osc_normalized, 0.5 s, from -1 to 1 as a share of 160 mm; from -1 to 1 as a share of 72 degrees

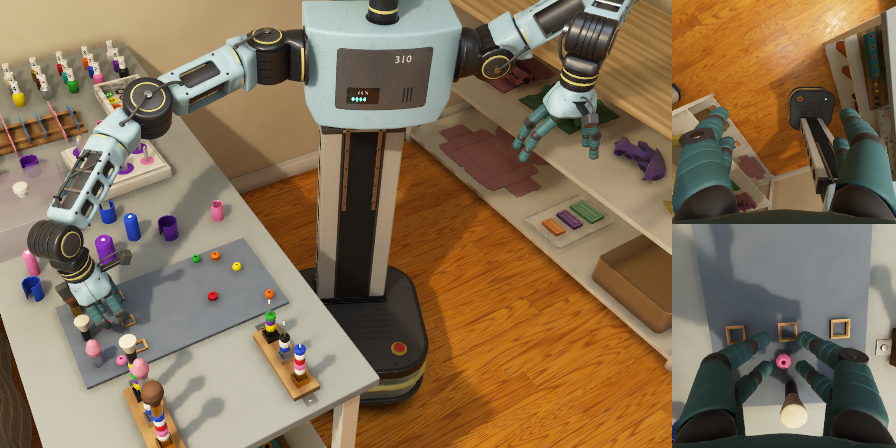R 451 -557 49, -10 23 -97, 92 39 0, 27, tips 18 -22 131, 19 21 131, -19 21 131, -19 -21 131. L 385 276 361, 0 0 -100, 0 -100 0, 112, tips 19 66 131, 19 -66 131, -19 -66 131, -19 66 131. Base. Camera 1333 -246 1076, -73 10 -68, 10 99 4

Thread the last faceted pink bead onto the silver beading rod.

[0.000, 0.002, -0.132, 0.000, 0.000, 0.000, 0.69, 0.000, 0.034, 0.000, 0.000, -0.031, 0.000, 0.000, -0.027, 0.005, 0.000, 0.027, 0.005, 0.000, 0.000, 0.000, 0.000, 0.000, 0.000, -1.00, 0.000, 0.000, 0.000, 0.000, 0.000, 0.000, 0.000, 0.000, 0.000, 0.000, 0.000, 0.000, 0.000, 0.000, 0.000]
